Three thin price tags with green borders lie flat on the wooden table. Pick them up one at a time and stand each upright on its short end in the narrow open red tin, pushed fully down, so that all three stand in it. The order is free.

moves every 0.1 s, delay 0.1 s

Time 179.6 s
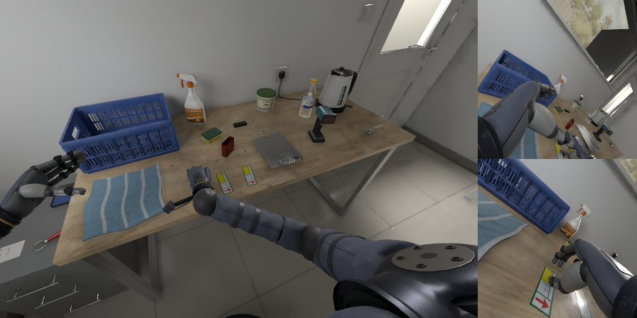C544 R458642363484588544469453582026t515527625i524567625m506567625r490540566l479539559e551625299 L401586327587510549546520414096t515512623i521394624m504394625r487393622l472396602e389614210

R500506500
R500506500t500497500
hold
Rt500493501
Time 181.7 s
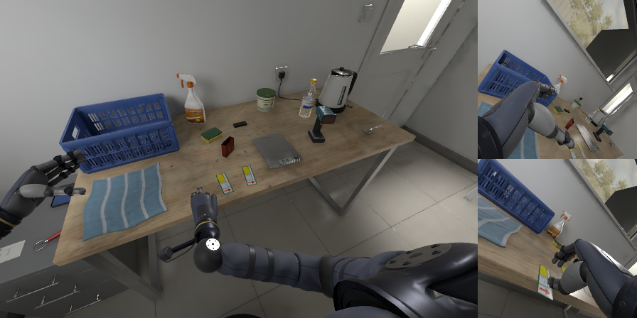C544 R468638336487578562481437575027t515525625i524567625m506567625r490540566l479539559e559633283 L401586327587510549546521414096t515512623i521394624m504394625r487393622l472396602e389614210

R505509476515509502500
R503513482516510502500
R501517489515510503500
R499518496513508503500
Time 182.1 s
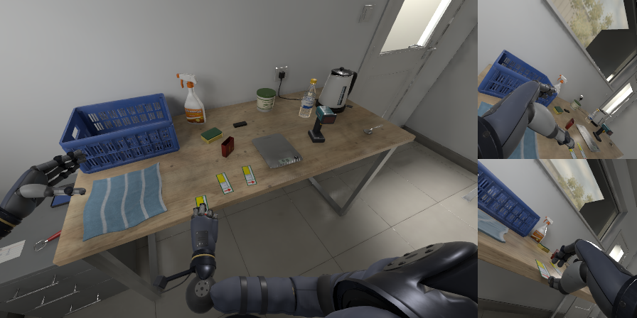C544 R470643327496558581495419558027t515526625i524567625m506567625r490540566l479539559e555636272 L401586327587510549546520414096t515512623i521394624m504394625r487393622l472396602e389614210

R498517502510506502500
R498512507506504501500
R498507508
R499504506
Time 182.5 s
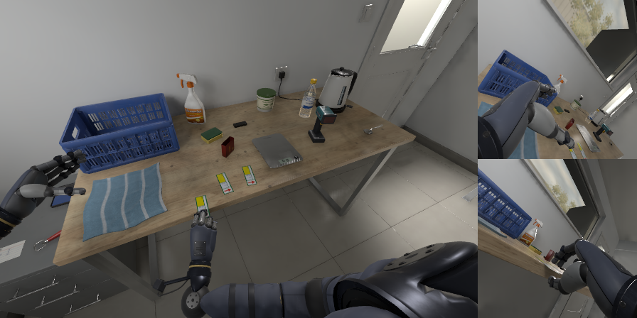C544 R470648328500550587500413550027t515526625i524567625m506567625r490540566l479539559e551636271 L401586327587510549546520414096t515512623i521394624m504394625r487393622l472396602e389614210

hold
hold
hold
R500500501500498499500t500505500i500495500m500495500
R501500503500497499500
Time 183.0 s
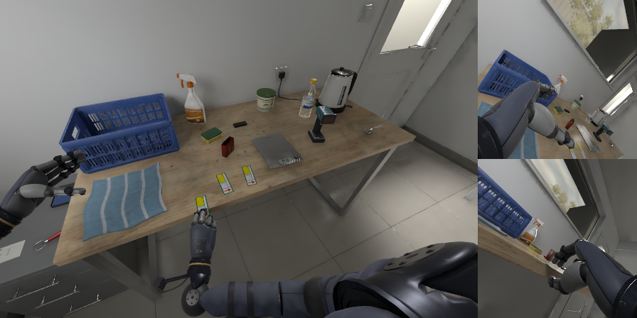C544 R469648329500550587500413550027t515526625i524567625m506567625r490540566l479539559e550636272 L401586327587510549546520414096t515512623i521394624m504394625r487393622l472396602e389614210

R502500506500496500500t500505500i500495500m500495500
R502500508500494500500t500505500i500495500m500495500
R501499507500495500500t500505500i500495500m500495500
R501500505500496500500t500505500i500494500m500495500
